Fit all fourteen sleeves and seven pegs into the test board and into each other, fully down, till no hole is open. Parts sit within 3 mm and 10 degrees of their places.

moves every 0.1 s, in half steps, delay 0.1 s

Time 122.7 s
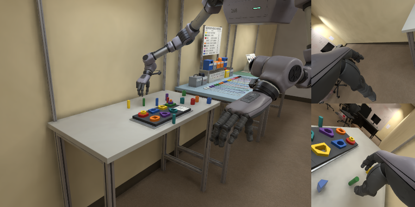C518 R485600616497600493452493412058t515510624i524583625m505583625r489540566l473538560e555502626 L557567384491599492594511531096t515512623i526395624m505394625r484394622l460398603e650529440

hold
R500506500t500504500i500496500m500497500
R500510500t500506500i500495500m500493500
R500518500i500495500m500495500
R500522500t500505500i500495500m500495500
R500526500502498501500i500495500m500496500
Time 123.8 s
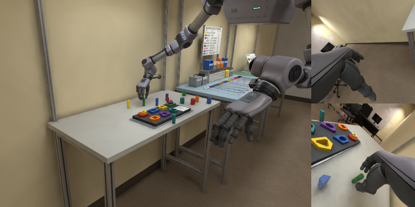C518 R485607616497600494453493412036t515521624i523573625m505573625r489540565l473538559e550507618 L557567383491599491594511531096t515512623i526395624m505394625r484394622l460398603e650529440

Rt500496501i500502501m500502501r500500501l500500501
Ri500502500
Rt500500501i500499500m500499500
Rt500505500i499494500m500495500
Rt500506500i500495500
Rt500506500i500495500m500495500
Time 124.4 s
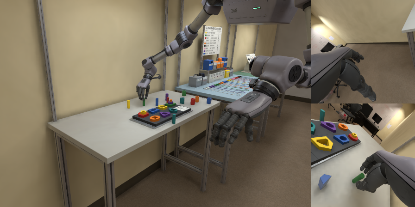C518 R485607616497600494453493412031t515524625i523570625m505570625r489540566l473538560e550507618 L557567383491599492594511531096t515512623i526395624m505394625r484394622l460398603e650529440

Rt500505500i499495500m500495500
Rt500505500i500495500m500495500
Rt500505500i499494500m500495500
Rt500505500i499494500m500495500
Rt500505500i499494500m500495500
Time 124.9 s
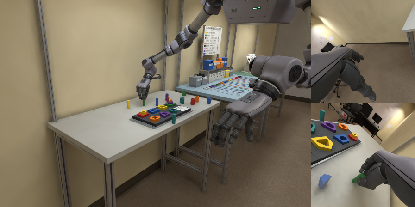C518 R485607616497600494453493412015t515532625i522562626m505562625r489540566l473538560e550507618 L557567383491599492594511531096t515512623i526395624m505394625r484394622l460398603e650529440

Rt500501500i500498500m500494500
Rt500507498i500496499m500497499
Rt502518493i499491496m500494496r500500497l500500498
Rt503527489i499487495m500490494
Rt502521492i499490496m500491495r500500497l500500497
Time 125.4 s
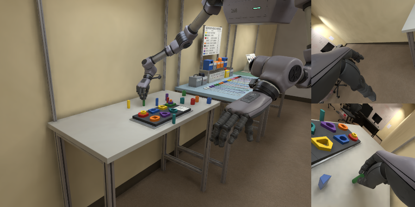C518 R485607616497600494453493412009t515535625i521558626m505559626r489540566l473538559e550507618 L557567383491599492594511531096t515512623i526395624m505394625r484394622l460398603e650529440

R498498499i499489496r500500497
R498484499500502500500m500490495r500500497l500500498
R499468497t503521492r500500497l500500498
R501448485500508500500r500500497l500500498
R501436462500514500500t503522491i499488495l500500498
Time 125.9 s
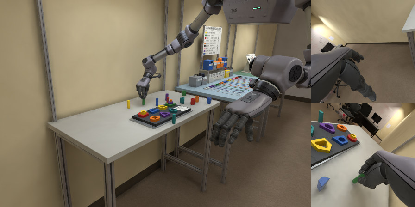C518 R485604616497600494452493413007t515536624i521558625m505559625r489540560l473538555e553505622 L557566383491599492594511531096t515512623i526395624m505394625r484394622l460398603e650529440

R503438432500524500500m500489495r500501497l500501498
R505454411498530499500t503526489i499486495m500487494l500501498
R507470398497532501500t504527488i499486494l500501498
R506482400497532501500m500487493r500501499
R503490401497534501500r500502499l500501499
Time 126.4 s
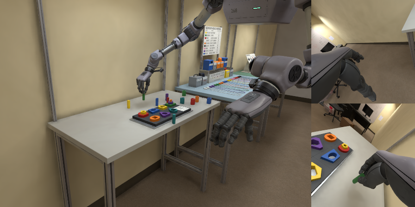C518 R486592600497600496435495424007t515536624i521558625m505559625r488541557l473539552e566496634 L557567383491599492594511531096t515512623i526395624m505394625r484394622l460398603e650529440

R503494396497536501500
R502498389499540502500
R504502381499544502500
R502502380499544502500
R501500391500540500500
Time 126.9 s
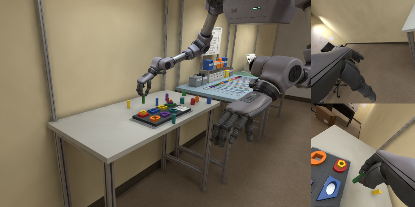C518 R487590573495600496414493449007t515536624i521557625m505559625r488543556l472539551e581518616 L557567383491599491594511531096t515512623i526395624m505394625r484394622l460398603e650529440

R503502410502532501500
R502508443503520499500
R502514465501512498500
R499510484500506500500
hold
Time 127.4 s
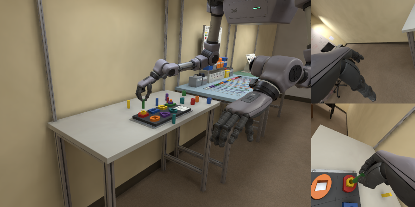C518 R487591553494600498404494471007t515536624i521557625m505559625r488543556l472539551e588531590 L557566383491599491594511531096t515512623i526395624m505394625r484394622l460398603e650529440

hold
hold
hold
R503504499501500503500
R505508498503500504500
R508512497
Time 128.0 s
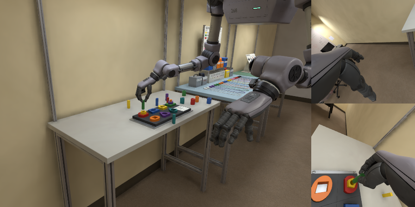C518 R487592552493600498404493472007t515536624i521558625m505559625r488543556l472539551e589531588 L557567384491599492594511531096t515512623i526395624m505394625r484394622l460398603e650529440

R503512499
R499512502
R499510502
R500512500
R501512498
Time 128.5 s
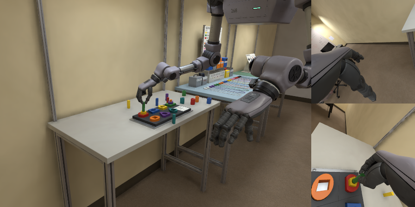C518 R488595552492600499404492472007t515536624i521557625m505559625r488543556l472539551e590532587 L557567383491599492594511531096t515512623i526395624m505394625r484394622l460398603e650529440

R500512500
R500510500
R500512500
R500512500
R500512500
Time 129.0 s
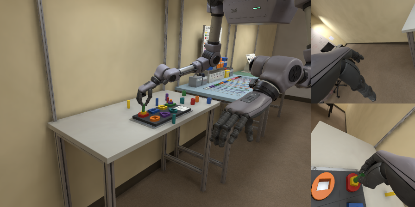C518 R488598552492600499404492472007t515536624i521557625m505559625r488543556l472539551e589532586 L557567383491599492594511531096t515512623i526395624m505394625r484394622l460398603e650529440

R500512500
R500512500
R500510500
R500510500
R501512498
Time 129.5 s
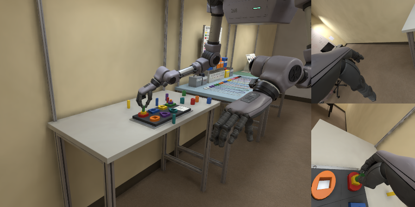C518 R488601552492600499404492472007t515536624i521557625m505559625r488543556l472539551e589532585 L557567383491599492594511531096t515512623i526395624m505394625r484394622l460398603e650529440

R500512500
R502512501
R502512501
R500512500
R500512500
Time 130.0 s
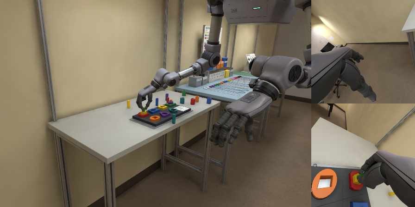C518 R488604552492600499404492472007t515536624i521558625m505559625r488543556l472539551e588532584 L557567384491599492594511531096t515512623i526395624m505394625r484394622l460398603e650529440

R500512500
hold
hold
hold
hold
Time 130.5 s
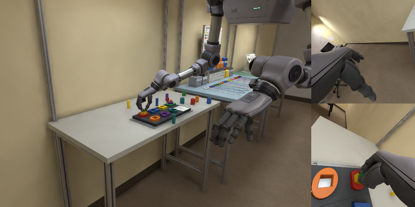C518 R488606552492600499404492472006t515537624i521558625m505559625r488543556l472539551e588533583 L557567383491599492594511531096t515512623i526395624m505394625r484394622l460398603e650529440

R502502501
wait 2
R503500499t501513496i499493498m500493497
Rt500499500i500499500m500499500
Ri500501500m500501500
R502500501
Rt500500499i500501500
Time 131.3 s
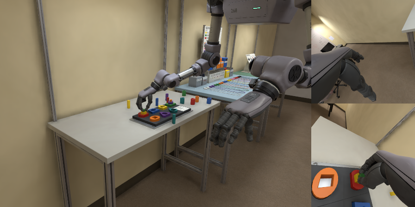C518 R488606552492600499404492472010t515534624i521559626m505560625r488543556l472539551e588533583 L557567383491599492594511531096t515512623i526395624m505394625r484394622l460398603e650529440

Rt500499500m500501500
Rt500495500i500504500m500504500
R500498500t500491500i501509499m500509499r500498505l500499504
R504486502500502500500t500489500i501513499m500513499r500499505l501498505
R507472508500506500500t500489500i501511500m500511500r500499505l500498505
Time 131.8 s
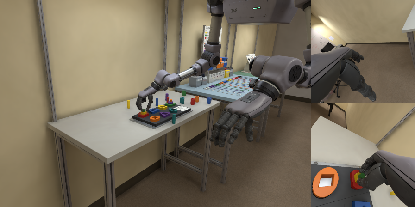C518 R489606552492600499404492472020t515530624i522564625m505565625r488542557l473539552e588533583 L557567383491599492594511531096t515512623i526395624m505394625r484394622l460398603e650529440

R526464524500518500500t500489500i501510500m500510500r500499505l500499504
R547464544499534502500m500505500r500499505l500500503
R572476566497550501500m500502500r500499504
R585490576497560501500
R589498581497564501500
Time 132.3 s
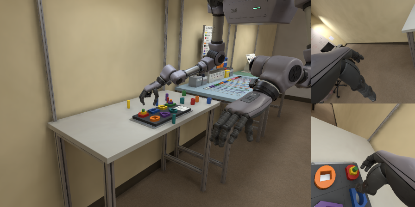C518 R497598560492600500401492494048t515516624i523579625m505579625r489541565l473537559e599530590 L557567383491599492594511531096t515512623i526395624m505394625r484394622l460398603e650529440

R593500583498566499500
R592502584498566499500
R590502584498566499500
R588502583498566499500
R592502584498566499500
